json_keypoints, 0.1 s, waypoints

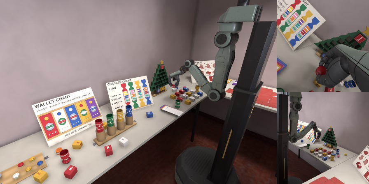R 462 -19 187, 0 -1 -100, 100 7 0, 30, tips 20 30 149, 31 80 150, 8 80 150, -13 51 67. Base. Camera -250 1145 727, 66 -63 -42, -70 -72 -2
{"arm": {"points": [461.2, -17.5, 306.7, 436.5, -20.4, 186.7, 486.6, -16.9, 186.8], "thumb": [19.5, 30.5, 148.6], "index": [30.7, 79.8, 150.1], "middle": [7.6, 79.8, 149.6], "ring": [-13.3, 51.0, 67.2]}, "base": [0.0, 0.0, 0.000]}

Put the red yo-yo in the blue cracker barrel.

{"arm": {"points": [467.8, 59.4, 326.7, 449.8, 57.5, 206.8, 485.5, 61.0, 206.7], "thumb": [20.6, 41.2, 146.6], "index": [30.3, 75.5, 148.7], "middle": [8.3, 75.7, 148.5], "ring": [-13.3, 50.5, 67.6]}}
